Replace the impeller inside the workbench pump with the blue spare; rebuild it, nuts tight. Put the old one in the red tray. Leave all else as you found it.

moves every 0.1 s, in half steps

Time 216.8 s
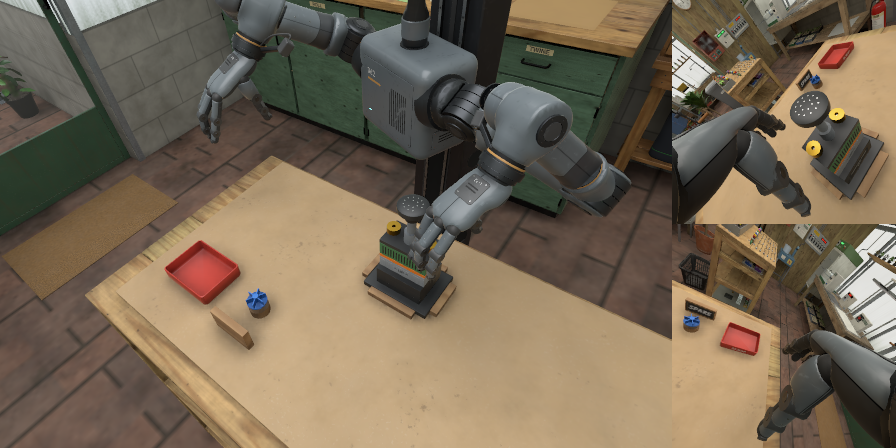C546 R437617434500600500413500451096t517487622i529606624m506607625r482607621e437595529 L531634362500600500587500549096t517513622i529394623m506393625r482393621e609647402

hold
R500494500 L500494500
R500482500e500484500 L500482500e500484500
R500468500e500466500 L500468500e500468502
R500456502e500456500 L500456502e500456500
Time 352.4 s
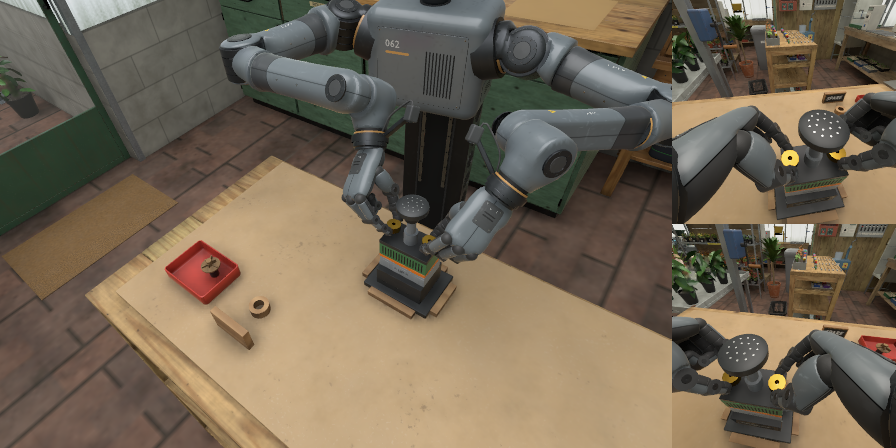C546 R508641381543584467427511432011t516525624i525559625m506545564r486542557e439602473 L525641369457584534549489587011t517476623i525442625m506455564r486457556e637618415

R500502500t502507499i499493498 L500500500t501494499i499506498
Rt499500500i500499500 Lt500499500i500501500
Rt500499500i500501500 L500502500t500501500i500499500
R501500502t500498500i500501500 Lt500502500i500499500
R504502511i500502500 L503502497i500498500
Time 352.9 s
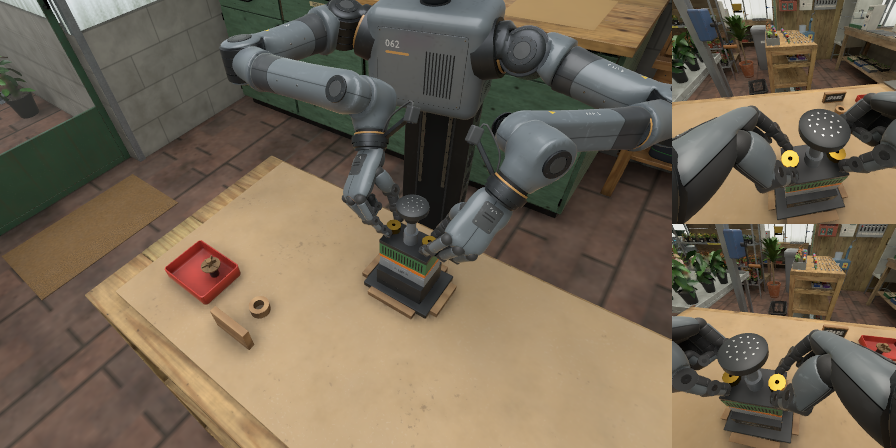C546 R508641381543584467427511432014t516523624i525562626m506545564r486542557e439602473 L525641369457584534549489587014t517478624i525440625m506455564r486457556e637618415

R508504525t500497500i500502500 L505502491t500502500i500497500
R509504539t501498500i501507499m500499504r500499504 L503502475t500503500i500497500
R502504542t501500500i500503498m500500506r500499505 L504500466
R478504500t501503500i500498497m500500506r500499505 L526498505t501499499
R462500453t500504500i499494497m500500506r500499505 L541498548
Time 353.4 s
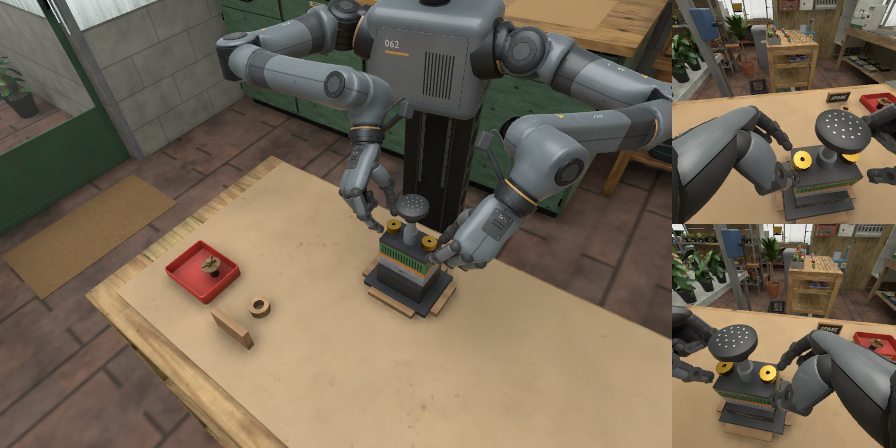C546 R505642384543584467427511432018t517523624i526570624m506544570r487541562e436602476 L529642367457584534549489587019t517482623i525437625m506455564r486457556e638617416

R491498456i500497500m500499505r500499505 L512500547t500498500i500496500m500501504r500501503
R529498476 L472502528t500496501m500500506r500502506
R528500467t503502500m500500502 L466502535t500495501i500499499m500500506r500501505
R512502461t506504499r500500501 L478504541t500495500i500506498m500500503r500501503
R523500504t505509499 L470502501i499510498
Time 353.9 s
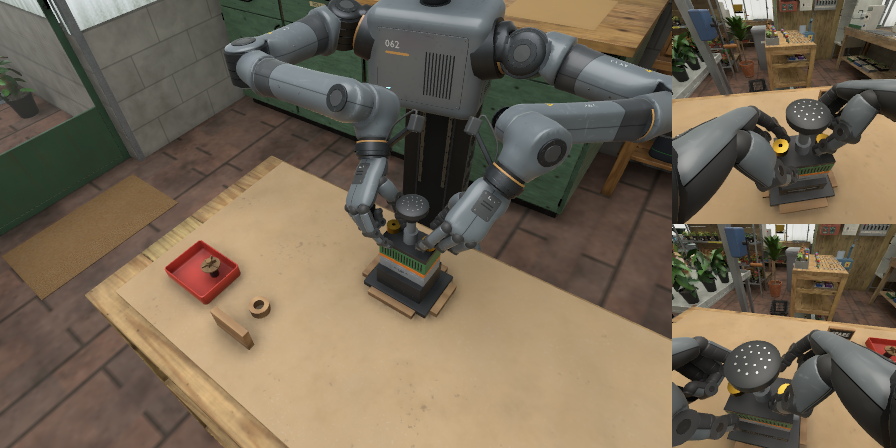C546 R509642376544584467428511432021t517519624i525568625m506544575r487540567e441602470 L525642375457584534548490587020t517477624i526425626m506456570r487459562e641615419

R539498549t504511498 L459500456i499512498e449524458
R510500548t501505499 L489498455m500500501r500500501e475508480
R471502524t499500500 L526502474i500500501m500500503r500500503
R470502533t498498501 L529500469i500498501
R488500539i499494499 L516498464t498493499
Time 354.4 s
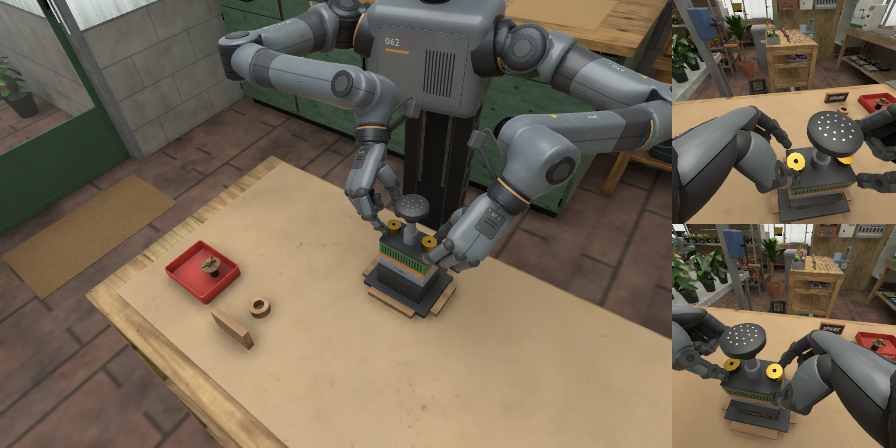C546 R509642387543584466427510432017t517525623i526574626m506544575r487540567e437601475 L525642366457584534549489587021t517482624i525433625m506456573r487460565e637618415

R475500497i499492499 L528498500t499491499
R461500451i499491499 L541500544t500490499
R490500454i500497500 L510500548t500496500
R530500477i500501500 L472500528t501501500m500500501r500500501
R528500467i500502500 L468502534
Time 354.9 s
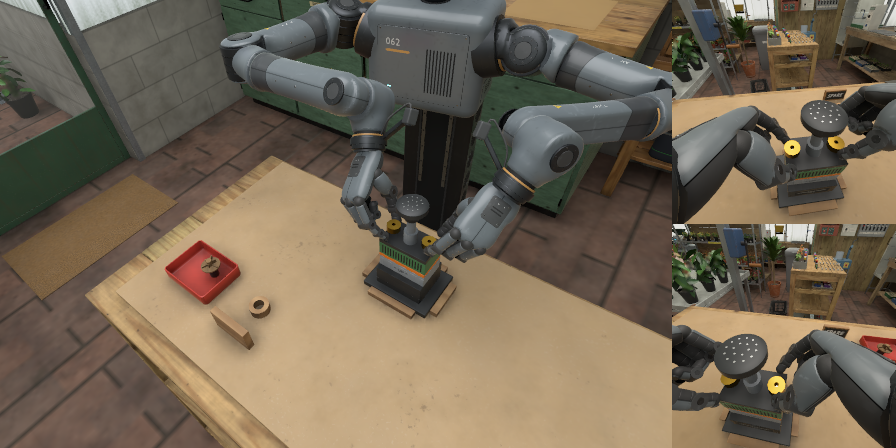C546 R507642380543584467428511432017t513521624i525566625m506544575r487540567e439601473 L528642371457584533548490587016t516473624i526426626m506456573r487460565e641614419

R512502461t505504500i500502500 L479502540i499507499
R523500504t505509499 L470502501t500501500i499511498
R539496549t503511499 L459502456i499514498
R512498547t501505499 L487498456
R471502524t499500500 L526500473i500499500
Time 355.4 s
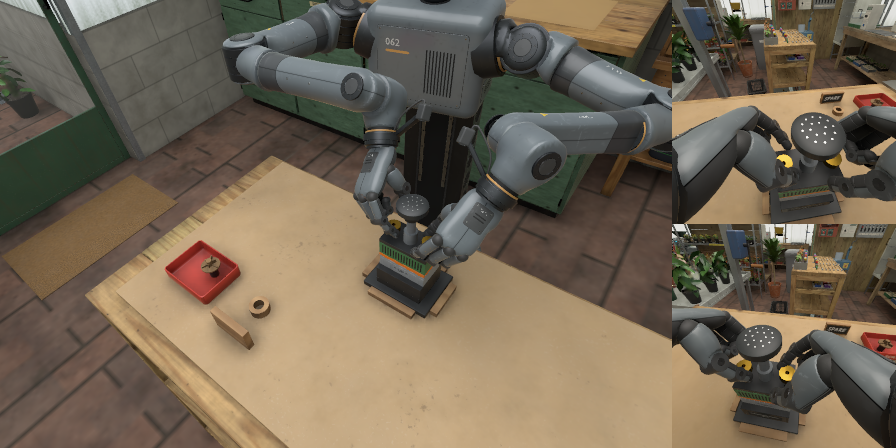C546 R512642383543584466427510432015t518527623i526572626m506544575r487540567e441600471 L522642369457584535549489586018t518481624i525436624m506456574r487459566e635619414

R469502532t499498500 L528500467
R486500540t499498500i500494499 L516498464t498493499
R475500497i499492498 L529498502t499490499
R461500451i499491498 L541498544t501489499e555454545
R490500454i500497499 L512500547t501496499m500500501
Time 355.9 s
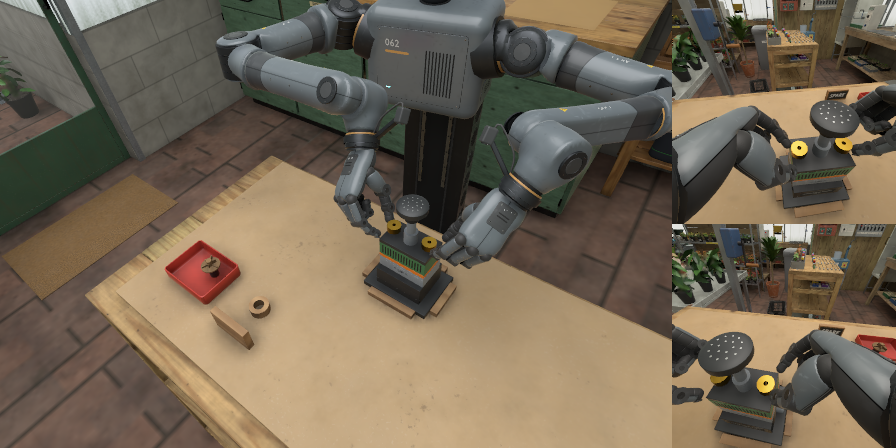C546 R504642381543584467427511432015t516523623i525566624m506544575r487540567e436601476 L531642370457584534548490587012t516473623i525432625m506456574r487459566e642613419

R530498477i500501500 L472500528t501501500r500500501
R528500467i500502501 L466502535
R512502461t505504500 L479504540
R523500504t504509500 L472502500i499511499
R539498549t502511499 L461500455t500501500i499513499
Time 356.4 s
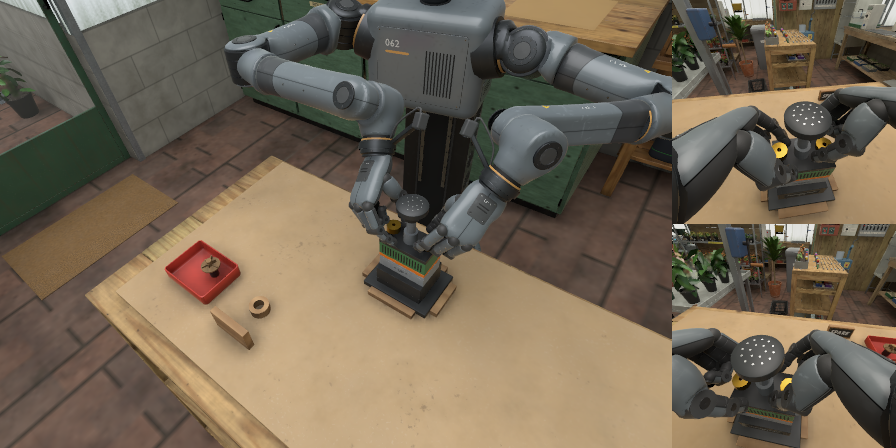C546 R512642379543584467428511432015t518524624i525568625m506544575r487540567e442601470 L523642373457584534549489587014t517475623i525432625m506456575r487459567e639615417

R510500546t500505499 L487500456
R471502524t499500500 L525502475i500499500
R470502533t499498500 L529500469
R486498540 L516498464t497492499i500497500
R475500497i499492498 L528498500t498490499
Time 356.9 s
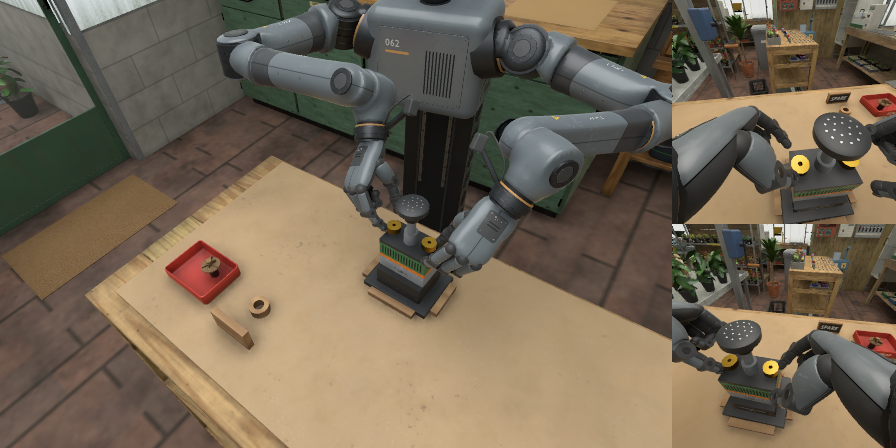C546 R508642388543584466427510432016t517525623i526572626m506544575r487540567e436600476 L526642365457584534549489587019t515480624i525433625m506456575r487459567e636617414

R461502451i499491498 L543500543t500489499
R490500454i500497499 L512500547t501496499
R530498477i500501500 L472500528t501501500
R528500467i500502501 L466500535
R514502460t505504500i500502501 L479504540i499507499e503494503
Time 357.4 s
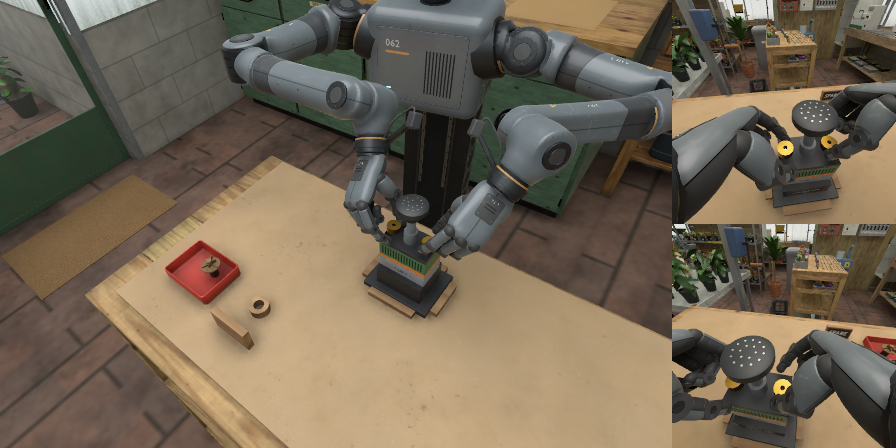C546 R509642378544584468428511432021t514518624i525567624m506544575r487540567e440601472 L527642373457584534548490587017t517474623i526424626m506456575r487459567e641614418

R524500501t505508500 L472502500t500502500i499511499e480514482
R539498549t503510499 L461500455t500501500i499513498e451532459
R510500548t501505500 L487500456
R469500525t499500500 L525500475i500499500
R470502533 L528500467
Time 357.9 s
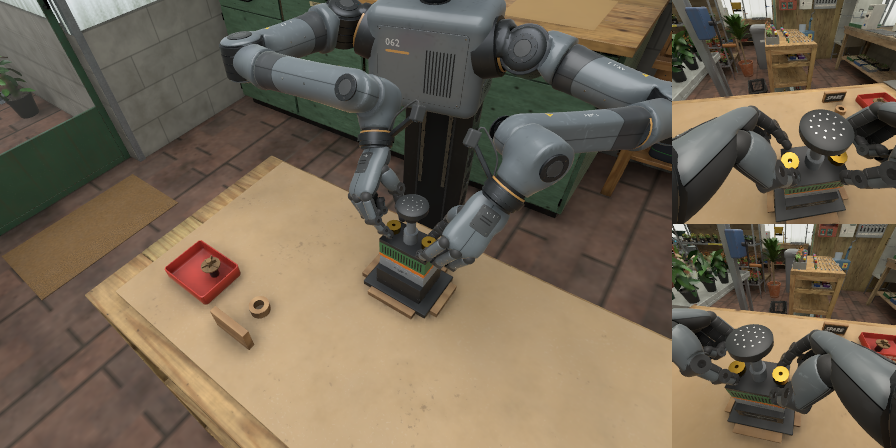C546 R509642384543584466427510432016t518526624i526573626m506544575r487540567e439600473 L525642367457584534549489587019t518481624i525434624m506456575r487459567e637616415

R486500540i500494499 L516498464t498493499i500497501
R475500497t499499500i499492498 L529498502t499491499
R461500451i499491498 L542500546t501490499
R490500454i500497500 L512502547t501496500
R530498477i500501501 L472500528t501501500
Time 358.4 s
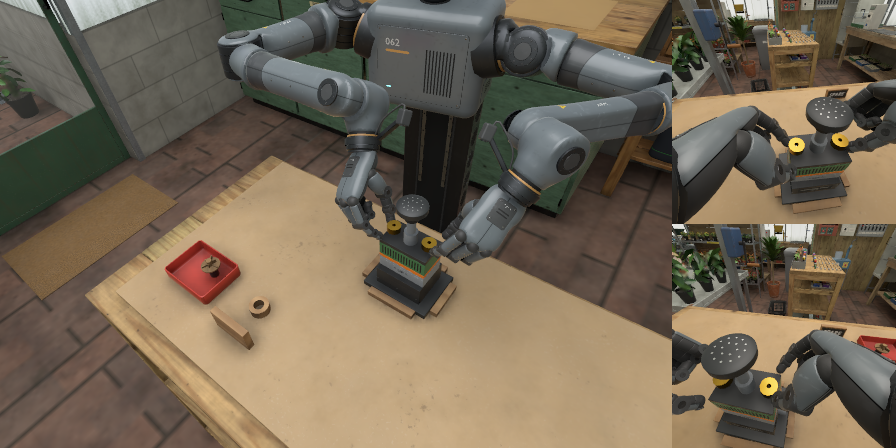C546 R506642381543584467428511432016t513522624i525566625m506544575r487540567e437601475 L530642371457584533548490587014t517473623i526428626m506456575r487459567e643612420

R528500467t503502500 L466500535
R512502461t505504500i500502500 L478502541500504500500t500502500i499507499
R523500504t505508499 L472502500500502500500i499511498
R539498549t503511499 L461500455i499514498
R510498546t501505499 L489500455i500506499
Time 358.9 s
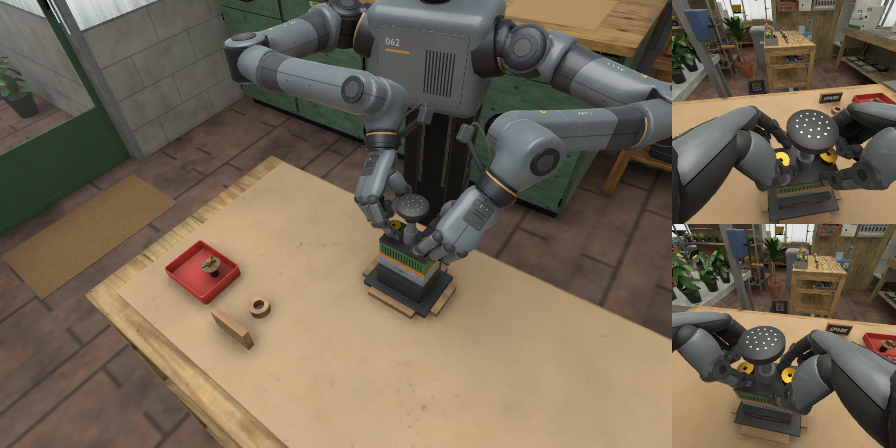C546 R513642381543584467427511432014t518525624i525568625m506544575r487540567e442600470 L522642371457584534549490587013t517475623i525434624m506456575r487459567e636617414

R471500524t499500500 L524502473i500499500
R472502533 L528500467
R489500543i500494499 L513498463t498493499i500497501
R484500513t499499500i499492499 L516498487t499490499
R474500478i499490498 L528500517t501489499
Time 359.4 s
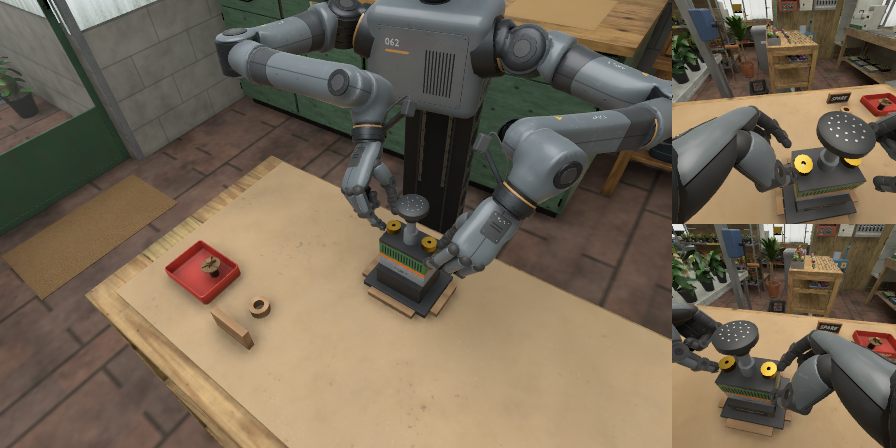C546 R507642387543584467427511432014t517525623i525568625m506544575r487540567e436600477 L527642365457584534549490587015t516475624i525432625m506456575r487459567e637616415

R480500478i500496499 L523500521t501494499
Ri500501500 Lt501500500
Lt501503500
R497500499
R497500497 L501500504t500502500
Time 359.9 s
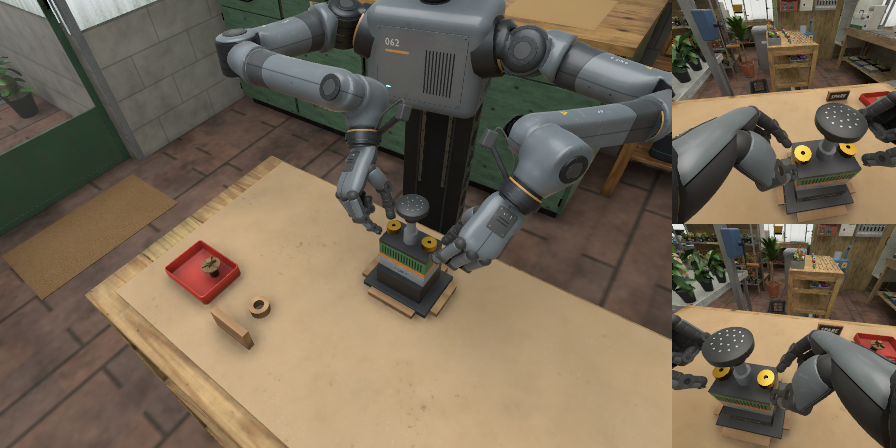C546 R505643385543584467427511432014t517525623i525567625m506544575r487540567e436600477 L529642367457584534549490587014t517474623i525432625m506456575r487459567e641614418

R490500487 L509500518e513478512
R489500477e500506500 L510500530e518474519
R512498480e514508481 L487500527
R535498484e526502468 L462500519
R531502470 L466502533i500504499
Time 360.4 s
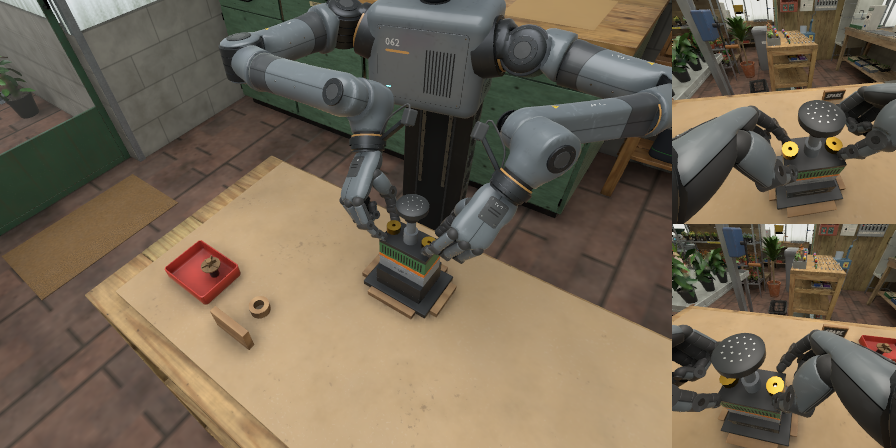C546 R508642380544584467428511432019t513521624i525567625m506544575r487540567e438601473 L526642373457584534548490587017t517475623i526426626m506456575r487459567e641612419

R515502462t505503500 L482504542i500508498
R524500501t505508500 L474502500i499510498
R538498547t504510499 L461500451i499510498
R511500545t501505499 L487500451i500504499
R471502524t499500500 L525502475i500498500
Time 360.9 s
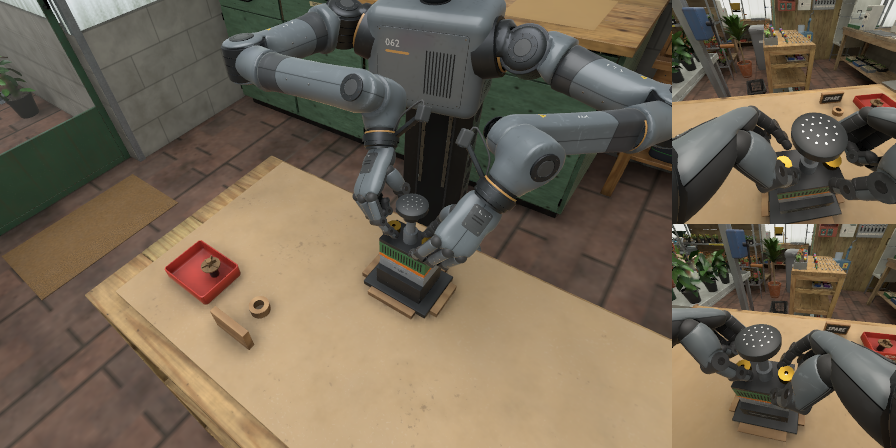C546 R512642383543584466427510432015t518526623i526572625m506544575r487540567e440600471 L522643369457583535549489586018t519481624i525436624m506456575r487459567e635617414

R473502534 L529498471i500497501
R488500541i499494499 L518498465t497492499
R477500496i499492499 L532498498t498490499
R460502449i499492499 L542500541t500487499
R490502452i500498500 L510502546t501495499
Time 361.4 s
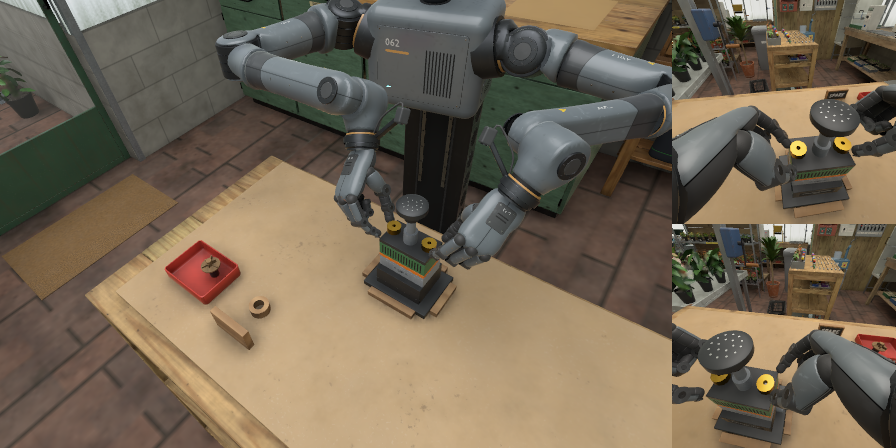C546 R504643381543584467427511432014t516524624i525565625m506544575r487540567e436601476 L530643370457584534548490587013t516473623i526431625m506456575r487459567e642612419

R528498478i500501500 L472500528t501501500
R529500471i500502500 L467500537
R515502462t504503500i500502500 L482502542i499508499
R526500500t505507499 L474502500i499511498
R539498545t504510499 L460500454t500501500i499511498
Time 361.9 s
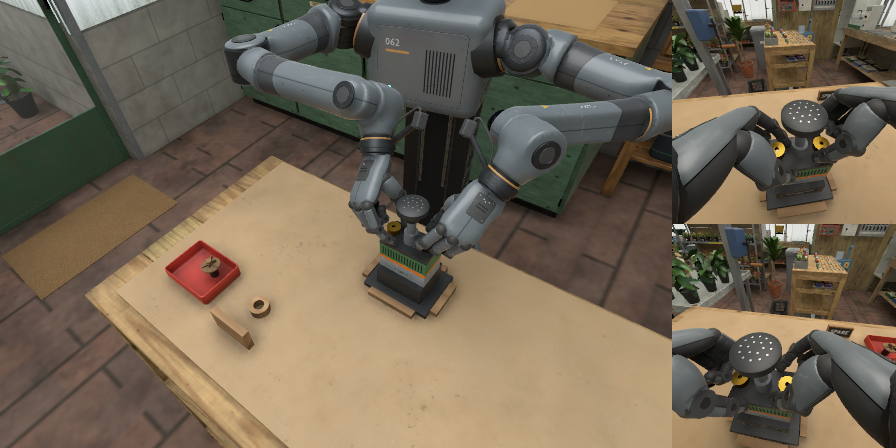C546 R512642380543584467428511432016t517523624i525568625m506544575r487540567e441601470 L523642373457584534549490587013t517475623i525433624m506456575r487459567e640614417

R510500546t501505499 L485500452i500505499
R469502525t499501500 L524502473i500499500
R473502534t499499500 L529498471i500497501
R488500541i499494499 L518496465t497492499
R477500496i499492499 L532498498t498490499
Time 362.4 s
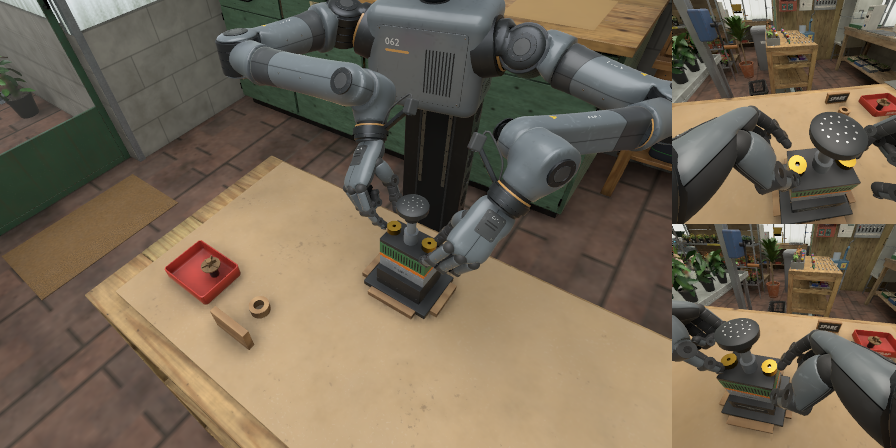C546 R508642389543584466427510432015t517525623i526570625m506544575r487540567e436600476 L526642365457584534549490587020t515481624i525433625m506456575r487459567e636616414

R461502446 L544502541t500487499i500499500
R488502453i500499500 L511502545t501495499e530470527
R528498478i500502500 L471500529t501501500e489500489
R529498469 L467500537e487508488
R515500462 L481502540i499507499e503500503
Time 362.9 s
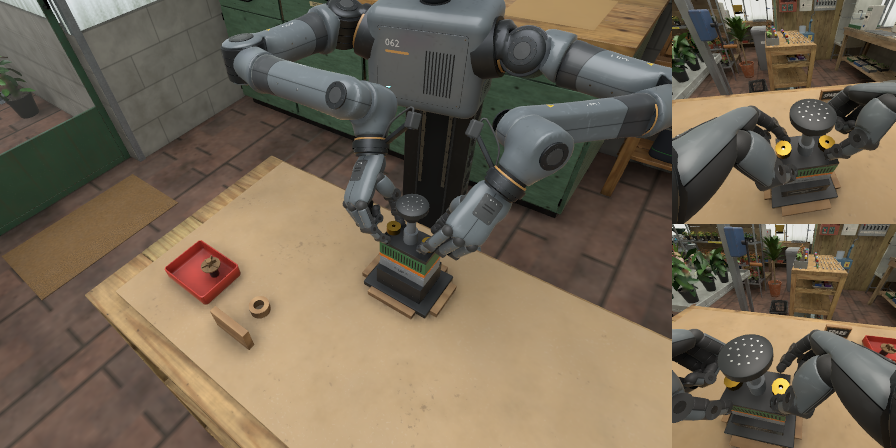C546 R508643378544584468428511432022t514517624i525567625m506544575r487540567e440601472 L526642375457584534549490587017t517474623i526425626m506456575r487459567e641612419

R527500502t505508500 L473502498i499510498
R540500546t504511499 L460500454t500501500i499511498
R509500544t501505500 L486498454i500503500
R468502523500498500500t499500500 L525502475i500499501
R467502535500488500500 L531500470499496498500i500497501
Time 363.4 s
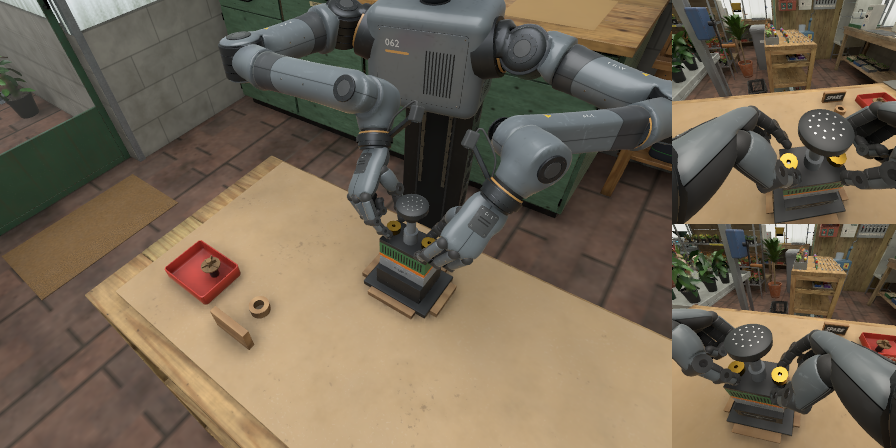C546 R509643384544584467429510431016t517526624i526573625m506544575r487540567e439600473 L524643368457584534549489587020t519482624i525433625m506456575r487459567e637615415

R481500538500476500500i499494499 L520496464497492499500t497492499
R473500487502468499500i499492499 L529498503498490501500t498490499
R466500436502468499500i500492499 L540500546500490500500t500488499
R494500447500468500500i500498500 L510502548500492500500t501495499
R532498479498468501500i500501500 L472500528500492500500t501501500
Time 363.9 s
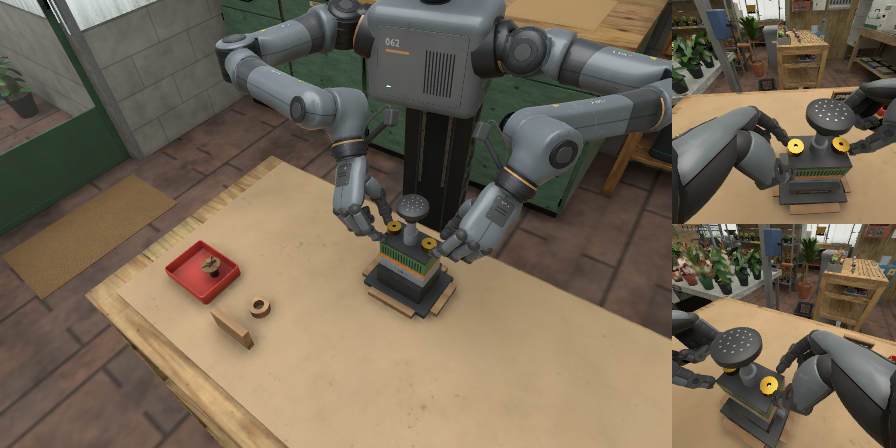C546 R506643380551584482451511413014t514524623i525566625m506544575r487540567e435603478 L529642371454584529540490591014t516472623i526427626m506456575r487459567e643609421

R538498476498470501500i500502500 L465502536502492499500i500504499
R530500467499470498500t504502500 L474502543502492499500i499508499
R522502511499470498500t505507499 L475502497501492502500i499511498
R512500558500472500500t504510499 L470502447501492502500t500501500i499511498
R492500540500482500500t502505499 L491500456
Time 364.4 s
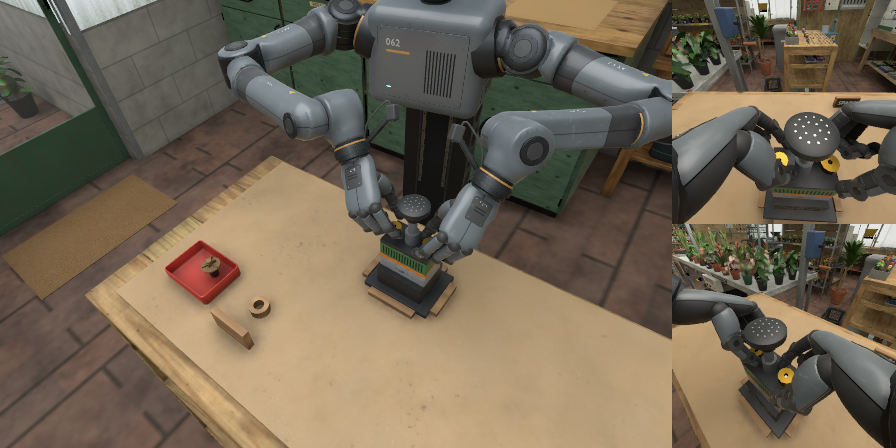C546 R511643382554584494474510404017t517525623i526572625m506544575r487540567e435607477 L522643371452584527534490594013t517475623i525434624m506456575r487459567e637616415

R479502502t499500500 L520498492i500499500
R480502487i499492499 L529498508i500497501e525474520
R493498488i499492499 L517498510t499496500
L505500507t500498500
Ri500495499 Li500499500
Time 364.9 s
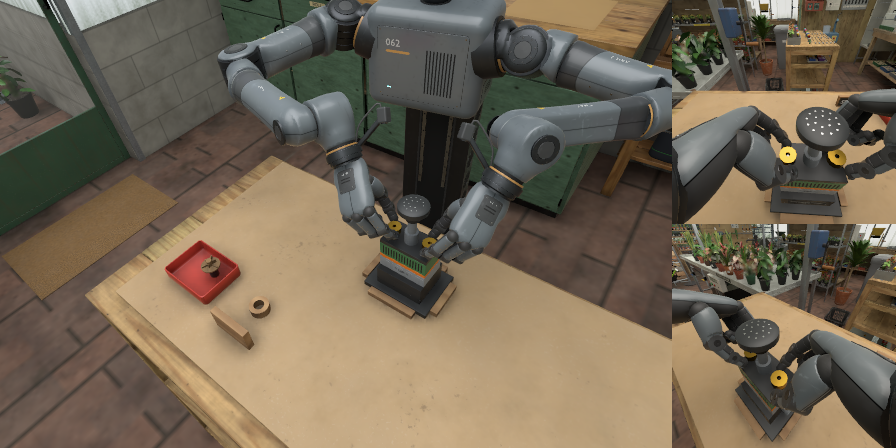C546 R509643381555584497478511403014t517525623i525567625m506544575r487540567e435609478 L525643370452584526533490594014t517475624i525432625m506456575r487459567e641612418

hold
hold
Ri500498499
Ri500498500 Lt500501500
Ri500499500 L499500503
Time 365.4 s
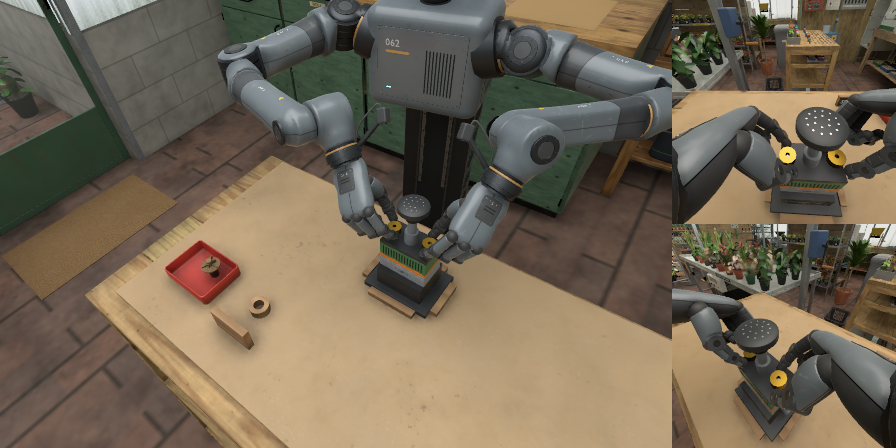C546 R509643381554584497477511403014t517525623i525567625m506544575r487540567e435609478 L525643371452584526533490594014t517475624i525432625m506456575r487459567e641612418

L499498503
hold
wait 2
R500500500t500504500i500499500 L500500500t500494500i500505500
Ri500499500 L502502499
R503502501t500504500i500499500 Lt500495500i500502500
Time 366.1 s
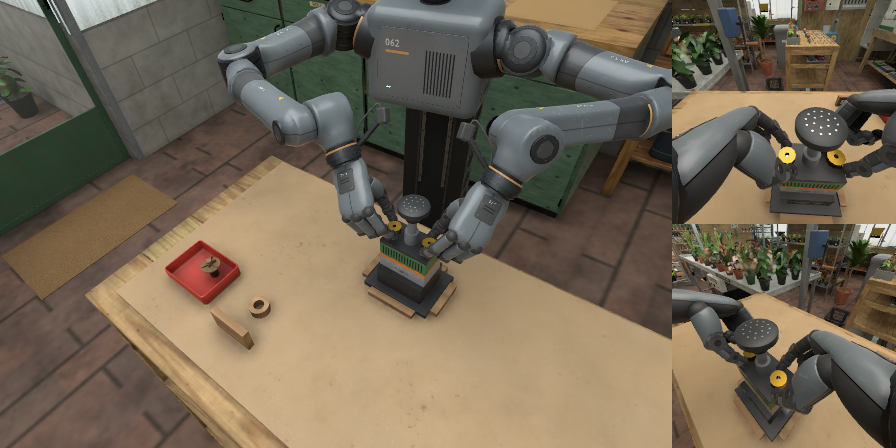C546 R508643381555584496477511403011t517528623i525567625m506544575r487540567e435609478 L525643371452584526533490594010t517472624i525434625m506456575r487459567e641612418

R501500502500502500500t500504500i500500499 L502500499500502500500t500499499i500502499
R501500502500512500500 L501500497500512500500t501488497i499514496m500500498r500500498
R501500502500524500500t501504499i500493498 L499500496500522500500t502476492i498525491m500500497r500500497
R501500504500528500500t502515495i498481494m500500497r500500497 L499500496500528500500t503469487i497531485m500500497r500500497
R501500504500530500500t503525490i498472489 L500500496500530500500i498529486m500500497r500500497
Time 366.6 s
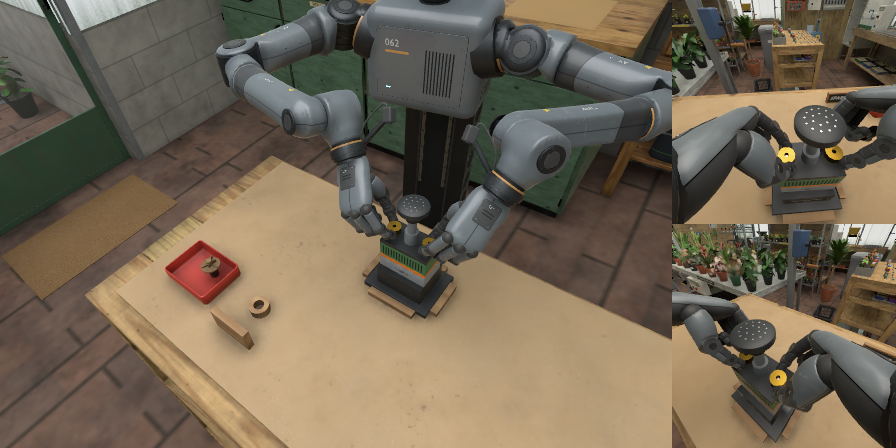C546 R508643381554584488463511408008t516531623i525566624m506544574r487540566e434606478 L525643371456584533546489588007t517470623i525437624m506456572r487459564e639613417

R503500503500530500500t503521492i498476491m500500497r500500497 L502500495499528498500t504469487i498529486m500500497r500500497
R503500503501528502500t505521492i498476491m500500497r500500497 L503498492499528498500m500500497r500500497
R503500503501530502500t506524491i498473489m500500497r500500497 L501498493500530500500m500500497r500500497
R505500502500528500500t506522492i498475490m500500497r500500497 L501500493498528501500
R504500500500520500500t506517494i498480492m500500497r500500497 L503500492498522501500m500500497r500499497
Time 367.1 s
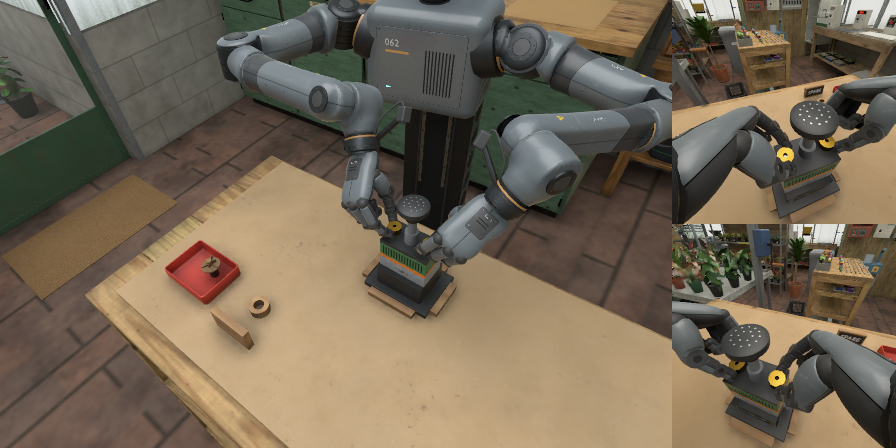C546 R508643382548584474439511421004t513533622i525564624m506544569r487540561e436601476 L524643371467584543568490573006t517470623i525438624m506456568r487459560e635617413

R504502500500514500500t508520493i498477490m500500497 L503500492500514500500
R504502500500510500500t509523491i498474488m500500497r500501498 L503500492500510500500m500500497r500499498
R504502500500510500500t509525489i498471486m500500497r500501498 L504500494500510500500
R504502499500510500500 L504500494500510500500
R506502498500510500500t509525490m500501498r500501499 L503500492500510500500
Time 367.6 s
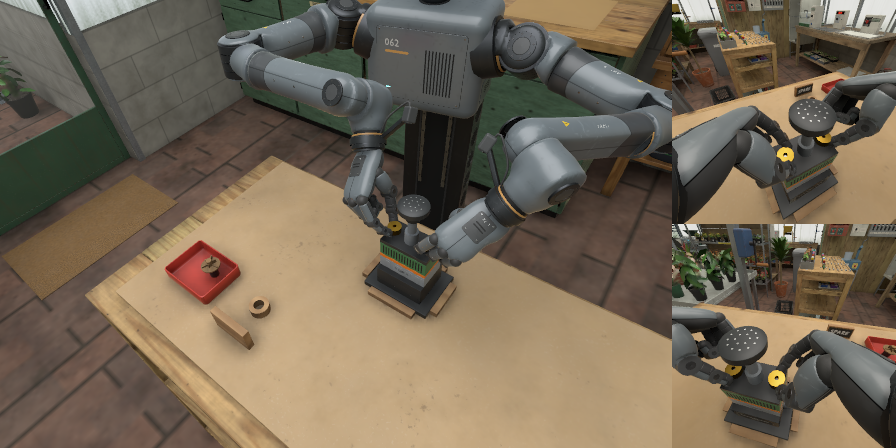C546 R509643382545584469431511428003t513534621i525564624m506544564r487541557e438600474 L524643371471584547575489565006t517469623i525438624m506456564r487458557e632618412

R506502498501510502500 L503500492498510501500
R506502498501510502500 L503500492498510501500
R504502499500510500500 L503500492500510500500
R506502498498510501500t511524490r500501499 L503500492500510500500
R506502498498510501500 L503500492500512500500
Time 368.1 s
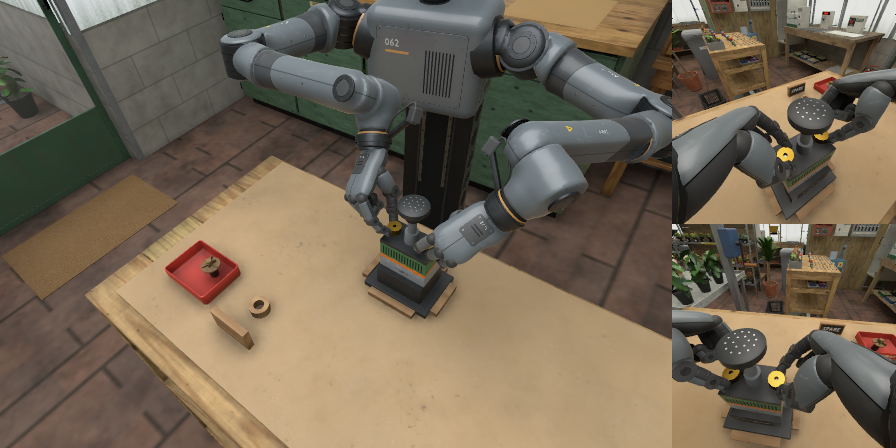C546 R509643382542584465425511435003t512535621i525563624m506545563r487542557e440599472 L524643371475584549580490559006t517470623i525438624m506456564r487458557e630620410

R506502498500510500500 L503500492500510500500
R506502498500510500500 L503500492500510500500
R506502498500510500500 L501498493498510501500
R506502498500510500500t512524490i498471486 L501500493498510501500
R506502498500510500500 L503500492500510500500
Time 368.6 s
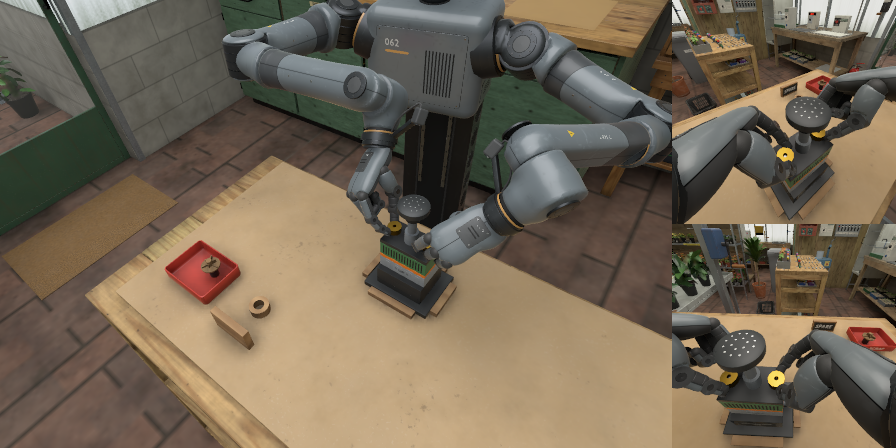C546 R509643383538584461419510443003t512535621i525563624m506545563r486543556e441598470 L524643371480584551586490551006t517470623i525438624m506456564r487458557e627621409

R501500497500498500500 L501500497500498500500
hold
Lt503469487i498527487m500499499r500499499
R503500497
hold
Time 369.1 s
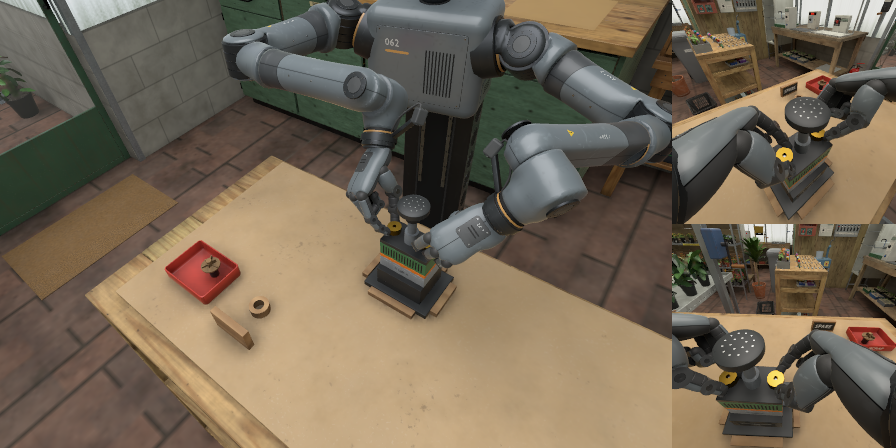C546 R509643383538584461419510442004t514534622i525563624m506545563r486543556e441598471 L524643371479584551585490552006t516469623i525438624m506455563r486457556e628621409

Rt508518493i498479491
Rt502505499i499494498
R503498497t500499500i500501500
Rt500499500i500501500
Rt501499500i500501500
Rt501498500i500501500
R501500497500494500500t502492500i500505500m500499502r500499502
R502500493500470500500t504490501i501506500m500499507r500498506
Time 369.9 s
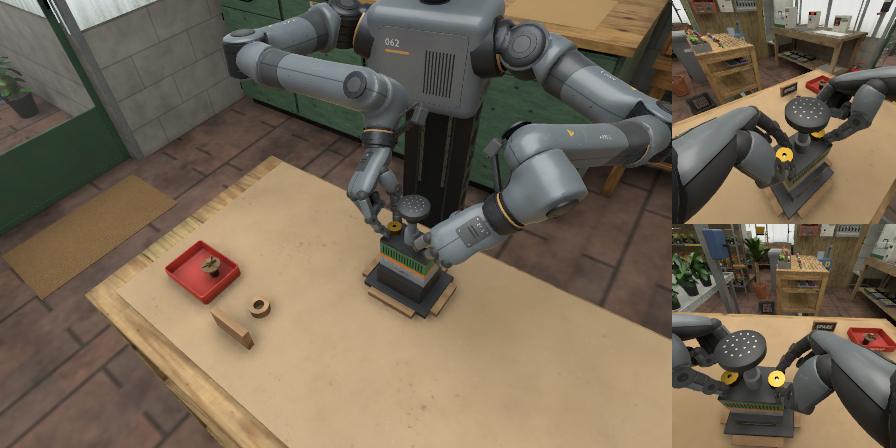C546 R509642382539584462420510440011t513529622i525567625m506545563r486543556e441599471 L524643371479584551585490552006t516469623i525438624m506455563r486457556e628621409

R500500489500448500500i500504500m500498507r500497507
R496500491502438499500t502497501i500501500m500499507r500498506
R496502491500436500500i500499500m500500505r500500505
R496502491500436500500m500501504 L502502495
R496500491500444500500
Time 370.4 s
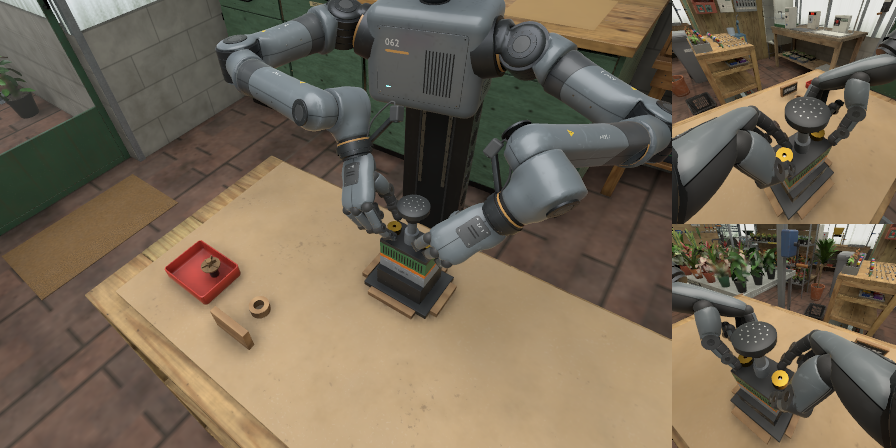C546 R509642381553584489463511408019t517522623i526571625m506543574r487540566e435605477 L524643371479584551585490552006t516469623i525438624m506455563r486457556e628621409

R497498493497466499500r500500501
hold
hold
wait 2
R501502497
R501504497502500499500
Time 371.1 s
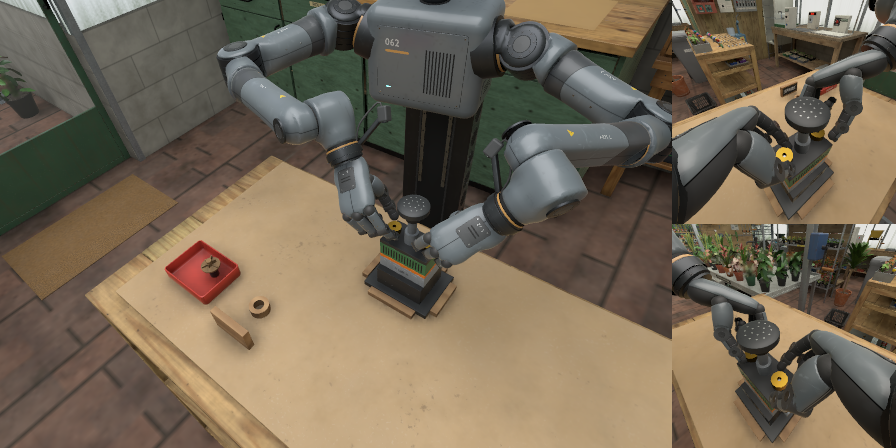C546 R509642381554584496477510403019t517522623i526570625m506544575r487540567e435608478 L524643371479584551585490551006t516469623i525438624m506455563r486457556e628621409

hold
hold
hold
R501502497t500504500i500496500
R499504498
Rt500504500i500496500 Lt506469487
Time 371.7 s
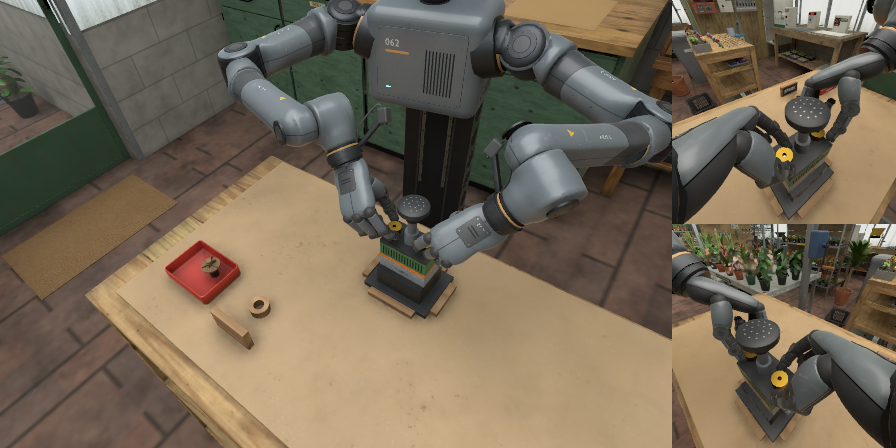C546 R509643381555584496477510403014t517525623i525567625m506544575r487540567e435608477 L524643371479584551585490551006t516469623i525438624m506455563r486457556e628621409

R500502500500502500500t500504500i500496500
R500500500500512500500i500496500
R501500502500524500500t500503500i500501500
R503502503500528500500t500499500i500499500
R503502503500530500500t501510497i499487496m500500499r500500499
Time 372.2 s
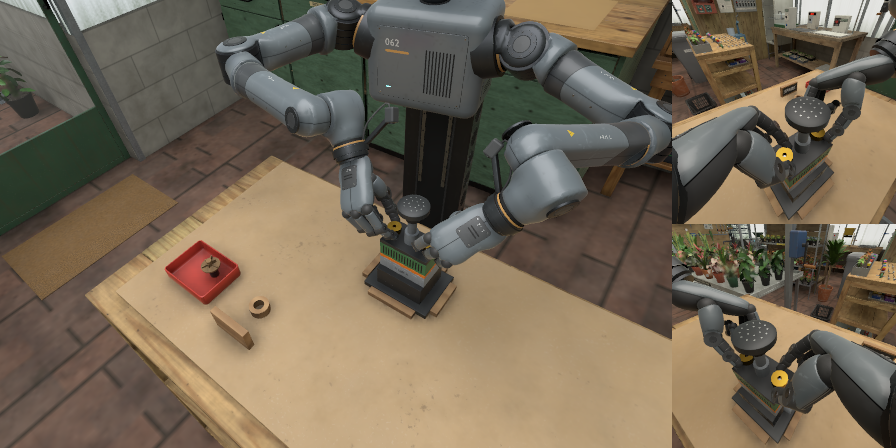C546 R509643381553583487461510409010t517528623i525566625m506544575r487540567e435605478 L524643371479584551585490551006t516469623i525438624m506455563r486457556e628621409

R501502504501530502500t502521493i498475491m500500497r500500497
R501502504501528502500t504529488i498469485
R501500502500530500500t504525491i498472487m500500497r500500497
R501502502500530500500t506527489i497470485m500500497r500500497
R501502502501530502500t507526490m500500497r500500497
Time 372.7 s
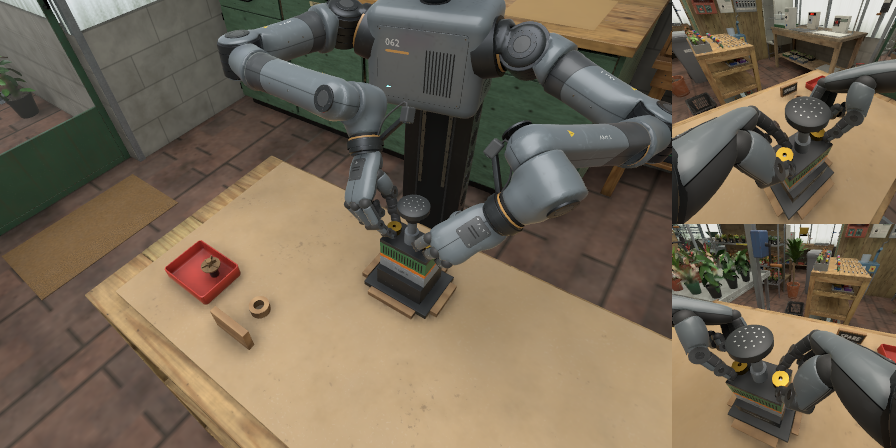C546 R510643381548584473438510423005t513532622i525564625m506544570r487540562e437600475 L524643371479584551585490551006t516469623i525438624m506455563r486457556e628621409

R499504503501530502500t509525490m500500497r500500497
R499504503500522500500m500500497r500500497
R499502503500514500500
R499500498500494500500m500500497r500501498 L499500498
hold
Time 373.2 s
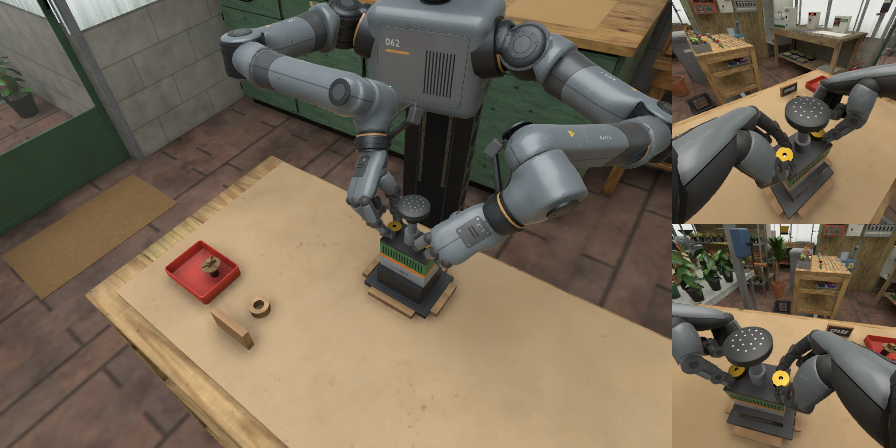C546 R510643381545584469431511429006t514532622i525564625m506544565r487541558e439599473 L524643371479584551585490551006t516469623i525438624m506455563r486457556e628621409

hold
Rt509526490i498469485m500501498r500501499
hold
Rt505514496i499483494m500500499 Lt502484495i499515495
R500498500t499500500i500499500m500499501r500499501 Lt500499500i500501500
Rt500499500i500501500 L499498498t500501500i500499500
Rt500499500i500501500 Lt500501500i500499500
R493492505t501499500i500501500 L503494492t500501499i500499499
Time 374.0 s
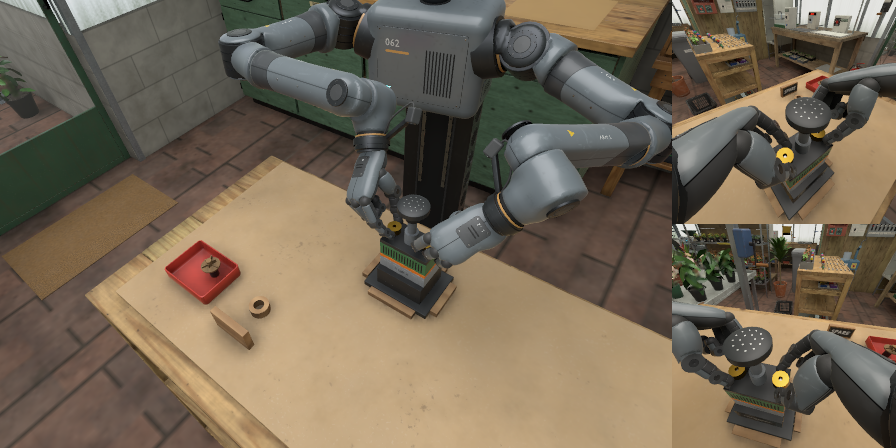C546 R510643381545584469431511428009t513530622i525566625m506544564r487541558e439599473 L524642371479584551585490551010t516472624i525436625m506455563r486457556e628621409

R481482512t501498500i500502500 L509482479t500501500i500498500
R464470523t502490500i501508499m500500504r500500503 L519468460t501509500i501491500m500501504r500501504
R447460534501498502500t502485501i501513500m500500506r500499506 L526458442500498500500t501514500i502485500m500502507r500503506
R433456537501494502500t502486501i501511500m500499507 L534454435500494500500t500513500m500501508r500502507
R427456538500490500500m500500506r500500505 L541456430500492500500i501494500m500500506r500501506
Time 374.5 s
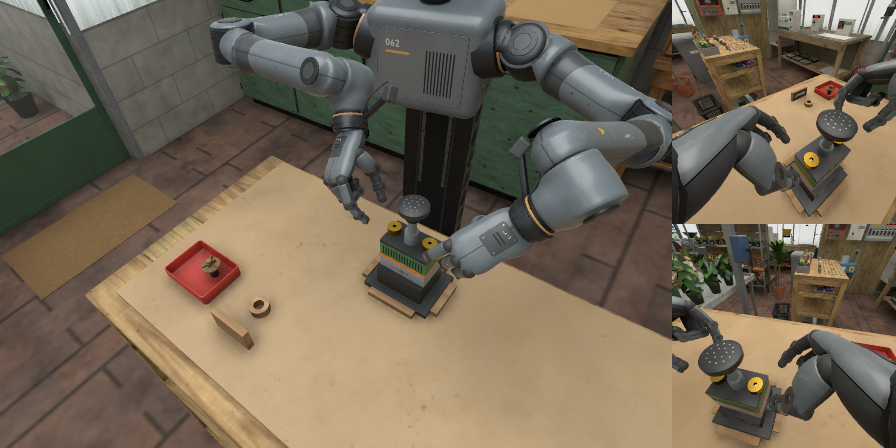C546 R498634388545584470432510427029t516516623i526579625m506543570r487540563e431596484 L530634358478584550584490553029t517485623i526421625m506457570r487460562e624618406

R424460537502490499500m500500504r500500503 L545458428499490498500t500503500m500499505r500500504
R428462535502490499500t501499500r500500502 L544460431499488498500r500500503
R438466529500490500500m500500501r500500501 L539466441500490500500
R454476520500492500500 L529476458500494500500
R473486513 L518486474500496500500
